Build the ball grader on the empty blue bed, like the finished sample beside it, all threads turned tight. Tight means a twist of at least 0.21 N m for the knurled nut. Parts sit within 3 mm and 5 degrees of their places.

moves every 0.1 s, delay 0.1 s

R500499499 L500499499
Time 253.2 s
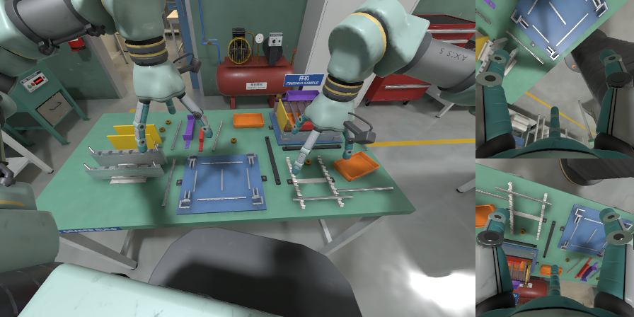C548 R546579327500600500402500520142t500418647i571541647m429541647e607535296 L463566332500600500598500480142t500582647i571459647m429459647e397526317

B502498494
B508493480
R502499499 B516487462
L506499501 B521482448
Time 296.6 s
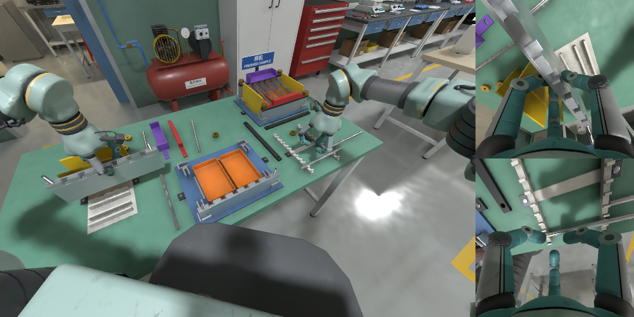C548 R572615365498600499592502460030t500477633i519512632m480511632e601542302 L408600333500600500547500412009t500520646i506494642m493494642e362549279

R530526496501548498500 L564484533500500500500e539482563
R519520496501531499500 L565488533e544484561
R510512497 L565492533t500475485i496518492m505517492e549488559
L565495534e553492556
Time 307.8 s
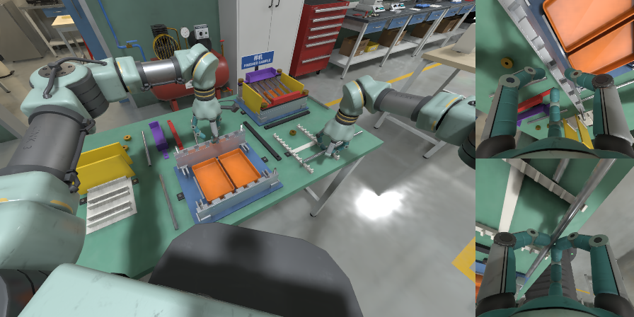C548 R583621364500600500547500412007t500484632i506507629m494507629e606546298 L475605371499600496547497412036t500526646i523487647m477487647e418543332

Lt500508503i507496503m493496503
Lt500523505i523487505m477487505
Lt500539503i535480502m463479502
Lt500546498i540477497m463478498
Lt500530496i529483495m472484495
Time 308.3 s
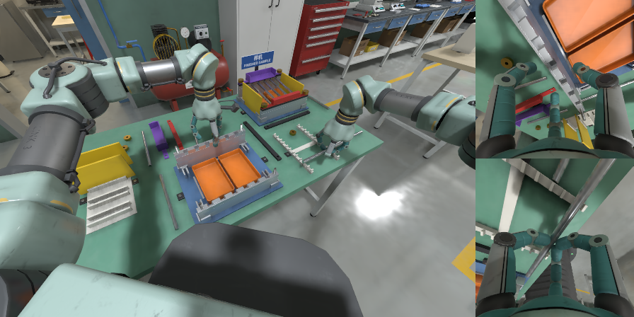C548 R583621364500600500547500412007t500484632i506507629m494507629e606546298 L475605371499600496547497412098t500557652i549472651m450472651e418543332

Lt500517496m485491496
Lt500507498
Lt500504498
R498497498500499500500 L498498499500498500500t500494500i497502500m503502500
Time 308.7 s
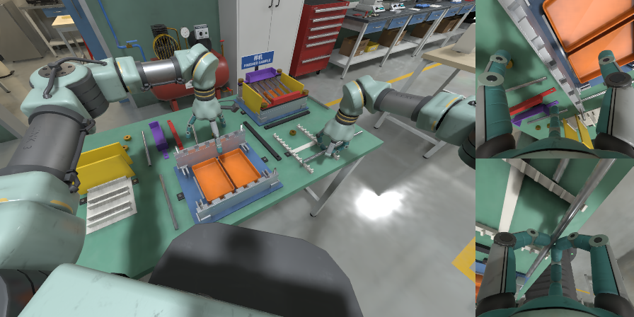C548 R583621364500600500547500412007t500484632i506507629m494507629e606546298 L475605371499600496547497412142t500582647i571459647m430460647e418543332

R488492496501495500500 L488492501500493500500t500487500i490506500m510506500
R475486494501489500500 L474485503501485500500t500487500
R457477490502481500500 L454477506501473500500t500491499i491505499m508505499
R442470486502474501500 L437474508502463501500t500494499i491505499m509505499
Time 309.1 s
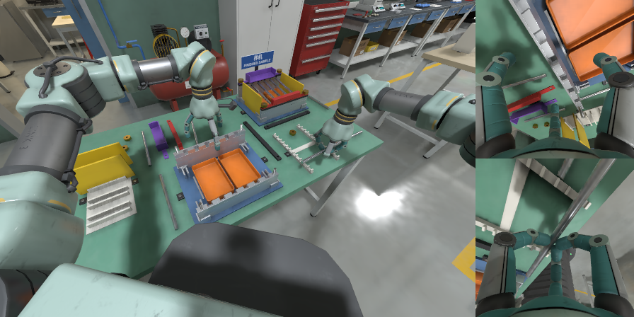C548 R578619363499600501554501416007t500484632i506507629m494507629e605544298 L470602371499600497555498417124t500570647i561465647m439465647e412541329

R432466484502469501500 L425473510501455501500t500495500i491505500m509505500e460494480
R427465483502467500500 L419477511501452501500t500495500i490506500m510506500
R425469482502465500500 L417482512501450501500t500494500i489506500m510506500
R423473482503465500500 L415488512501449501500t500493500i490506500m510506500
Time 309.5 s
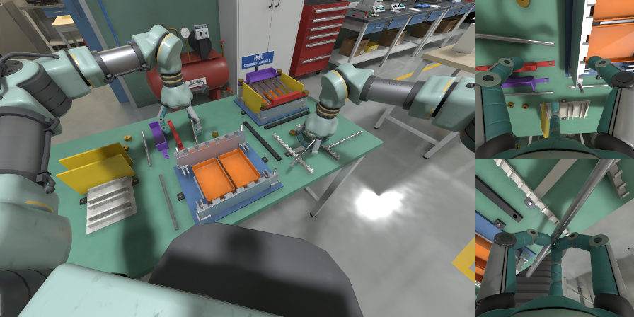C548 R560610359499600502576503435007t500484632i506507629m494507629e601538301 L450595375500600498585499448106t500564647i552470647m448470647e402540324

R422482481503464500500 L415495512501449501500t500492500i490506500m510506500
R421490481503463500500 L415501511502449501500t500492500i490506496m510506496
R420496481503463500500 L419510511502451501500t500491500i490506492m510506492
R420499481504463500500 L427519510501456501500t500491500i489506487m511506487
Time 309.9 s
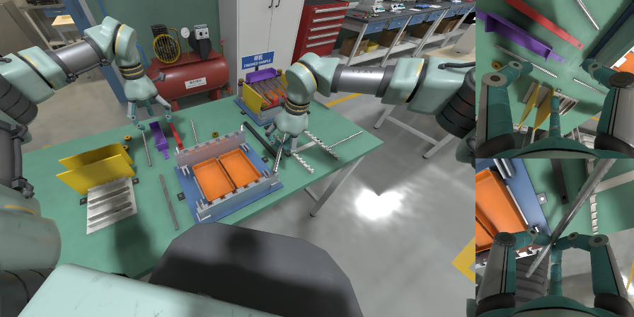C548 R531603353497600505597504477007t500484632i506507629m494507629e585532308 L418593380501600499599500511076t500553647i537479645m463479645e389541315

R420501481504463499500 L449531506501469501500t500489496i490506490m510506490
R420504481504463499500 L472541502500483501500t500488492i490505494m510505494
R423507481504464499500 L490546500t500488489i492505498m508505498
R429511482504467499500 L499546499t500488490m506503499
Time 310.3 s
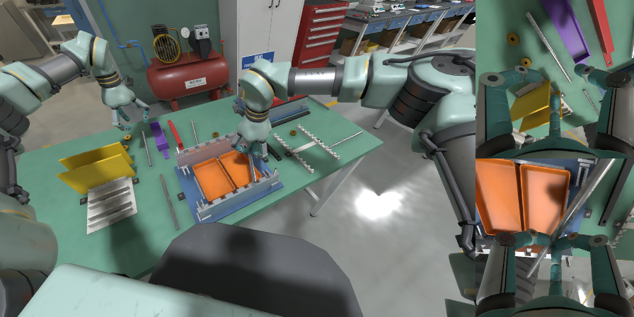C548 R504604347496600508598502520007t500484632i506507629m494507629e566532313 L402605383500600499590500544047t500538641i525486633m475486633e387548313

R447515486503475499500 L502545498t500490493
R466517491502484499500 L502543498501500500500t500493497
R484513495501492500500 L502539498t500495499i499500500
L502533499t500498501
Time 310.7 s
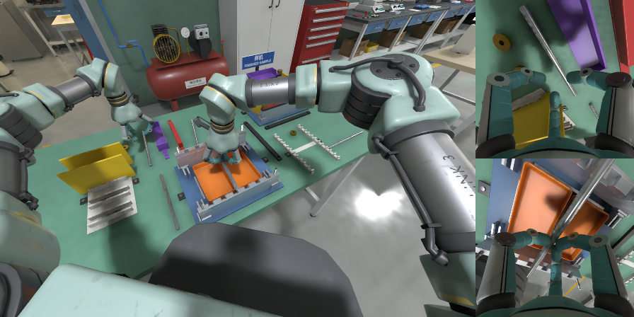C548 R487610344495599510589500546007t500484632i506507629m494507629e554535314 L402620383500600499589500545033t500527633i521489633m480488633e387556314

L502522499t500504501i494503497m506503497
L501510499t500498500i499500500m501500500
Li501500500m499500500
hold
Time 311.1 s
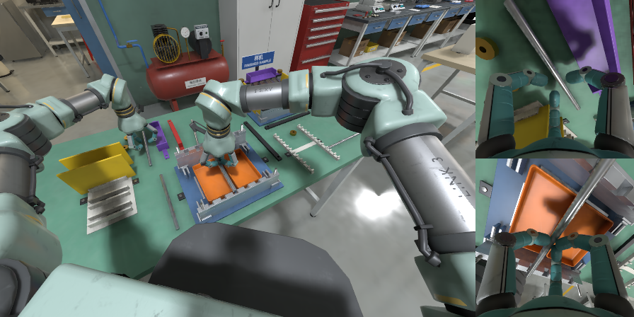C548 R485611343495599510588500548007t500484632i506507629m494507629e553536314 L402628383500600500589500545029t500527633i517490631m483490631e387559314

hold
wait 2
L501498498
R502498499
R503498499
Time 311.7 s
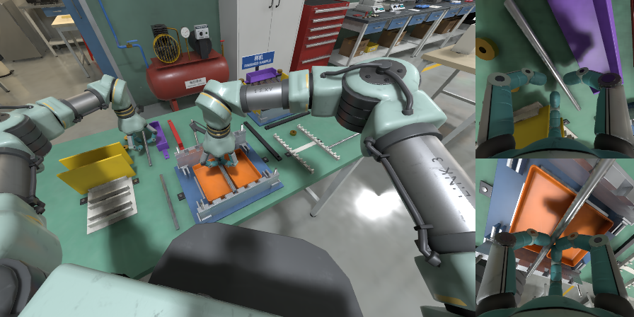C548 R485611343495599510588500547007t500484632i506507629m494507629e553536314 L402628383500600500589500545030t500523633i520489632m480489632e387559314

hold
hold
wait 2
R501498499499501500500 L502499499
R502498499497501499500 L502501498
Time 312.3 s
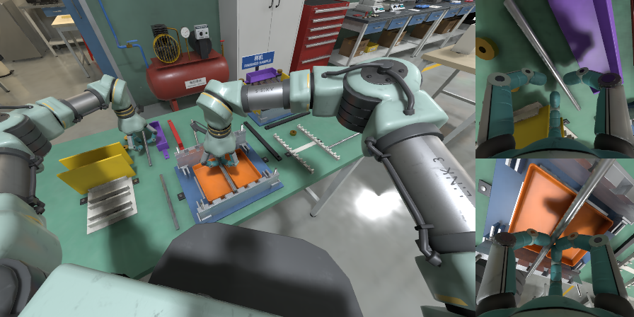C548 R486611344495599510588500547007t500484632i506507629m494507629e554536314 L402628383500600500589500545030t500523633i520489632m480489632e387559314

R503499499497501499500 L502504498
R502501499 L502505498
R502503498 L501506498
R501505498 L501505499
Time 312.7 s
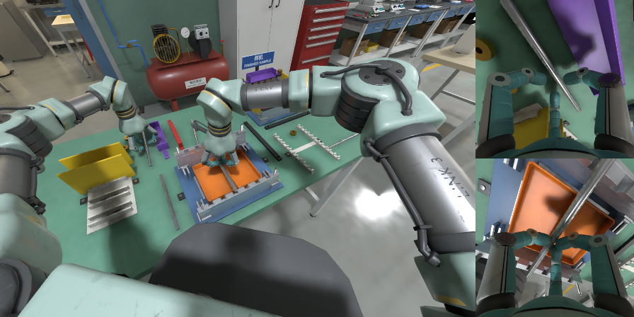C548 R487611344496600507589500546007t500484632i506507629m494507629e553537314 L402630383500600500589500545030t500523633i520489632m480489632e387560314

R501505498 L501505498
R501505499 L501505498
R501504499 L501504498
R501504499
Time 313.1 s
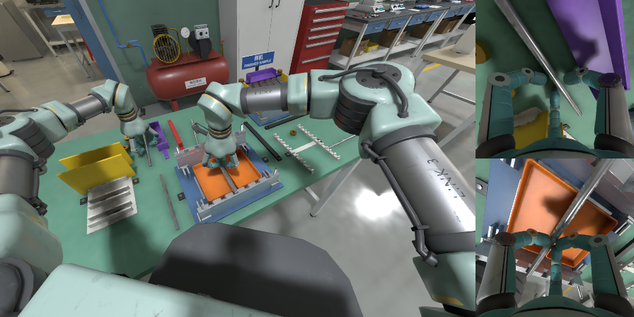C548 R487614344496600507589500547007t500484632i506507629m494507629e553538314 L402632383500600500589500545030t500523633i520489632m480489632e388561314

R501504498
R501505498
R501505498
R501505499
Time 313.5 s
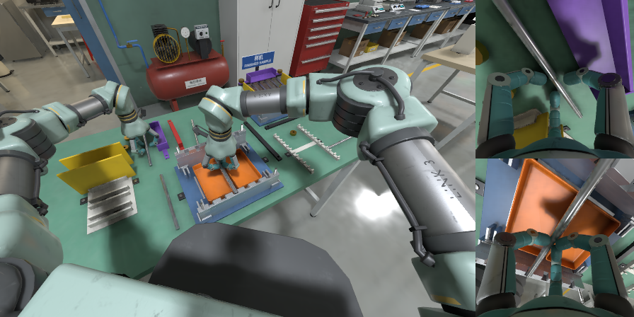C548 R487615344496600507589500547007t500484632i506507629m494507629e553539315 L402633383500600500589500545030t500523633i520489632m480489632e388561314

R501504499
hold
hold
Rt500512491i491492492m508492492
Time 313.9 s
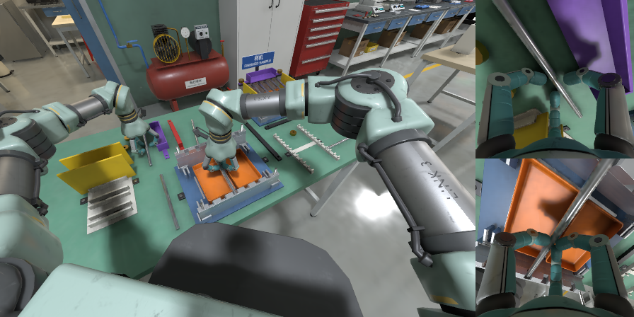C548 R487617344496600507589500546007t500484632i506507629m494507629e553540315 L402632383500600500589500545030t500523633i520489632m480489632e388561314

R501498499t500513491m508491492
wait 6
L501499499
L500501499
L500503498
L500504498
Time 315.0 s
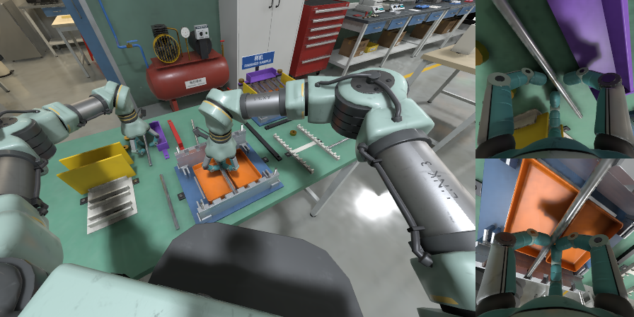C548 R487617344496600507589500547007t500484632i506507629m494507629e553540315 L402633383500600500589500545030t500523633i520489632m480489632e388561314

L501504498
L501504499
Rt500512491i492492492m507492492 L501504499
L501498498i500499501m500500501
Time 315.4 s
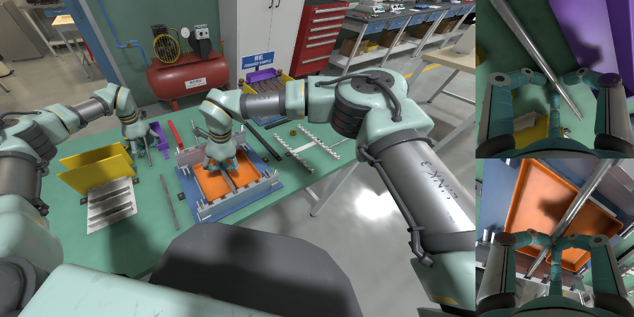C548 R486617344496600507589500547007t500484632i506507629m494507629e553540315 L402634383500600500589500545029t500523632i520489632m480489632e388562314

hold
hold
hold
hold
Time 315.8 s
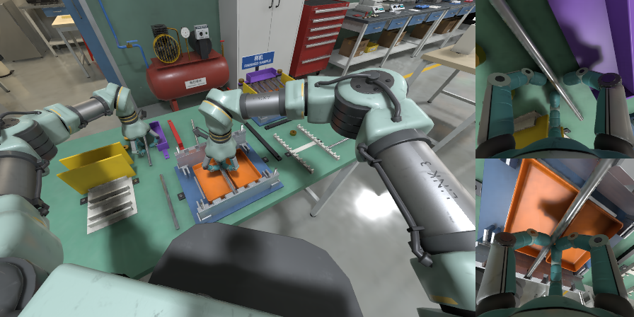C548 R486617344496600507589500547007t500484632i506507629m494507629e553540315 L402634383500600500589500545029t500523632i520489632m480489632e388562314

Lm499499501
Rt500507495i495495496m504495496 Lt500493500i495503500m505503500
Rt500501499i499499499m501499499 Lt500492500i493504500m507504500
Rt500499500i501501500m499501500 Lt500494497i491505495m509505495
Rt500497500i502501500m498501500 Lt500489493i485509489m516509489
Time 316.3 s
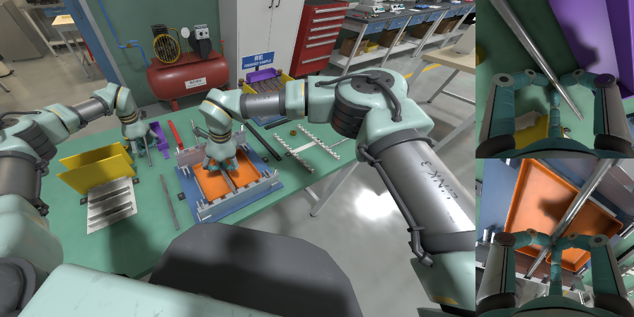C548 R487617344496600507589500547008t500483632i507507629m493507629e553540315 L402634383500600500589500545017t500517632i514492632m486492632e388562314

Rt500496500i503502500m497502500 Lt500487491i484510486m517510486
Rt500495500i506503501m494503501 Li488509490m513509490
Ri508503502m492503502 L501497499t500487493i489510491m511510491
Rt500499500i507502502m493502503 Li490510491
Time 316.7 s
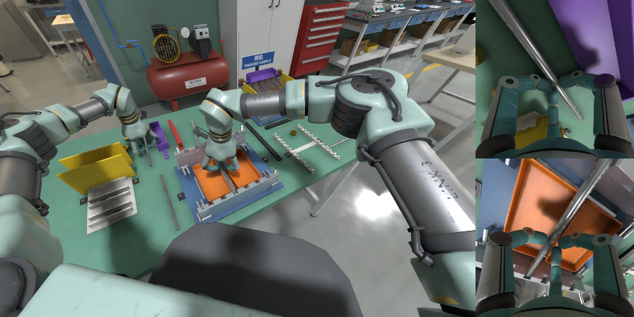C548 R487617344496600507589500546020t500478633i512510630m488510630e553540315 L402634382500600500589500545007t500515630i507492628m494492629e388562314

Rt500501500i505501502m495501502 Lm510510490
Rm497500502 Lm510510489
R500494498i502500501m498500501 L501493499
R500483498 L501481499
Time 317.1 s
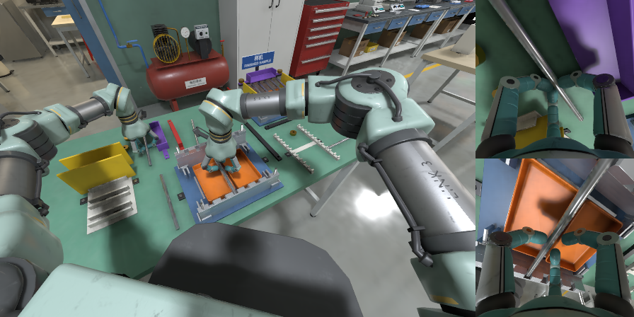C548 R487616344496600507589500546025t500479633i517511632m483510632e553540315 L402634383500600500589500545007t500514631i507492629m494492630e388562314

R501471498 L501466499
R501466498 L501452498
R501469498 L501442498
R501480499 L501438498
